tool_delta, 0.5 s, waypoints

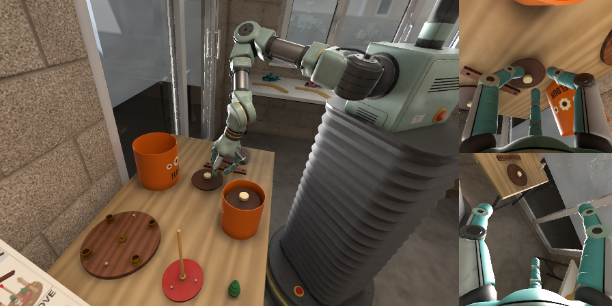R 512 264 1079, -82 57 -4, -25 -29 92, 142, tips 0 -82 147, 71 41 147, -71 41 147. L -2 503 631, -25 97 2, -40 -9 -91, 43, tips 0 30 147, 26 -15 147, -25 -15 146. Base. Camera 1366, 4 56 83, 100 -7 0

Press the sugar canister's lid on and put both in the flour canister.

R500500501 L446445573512527510500t500500500i500500500m499500501 B500500500
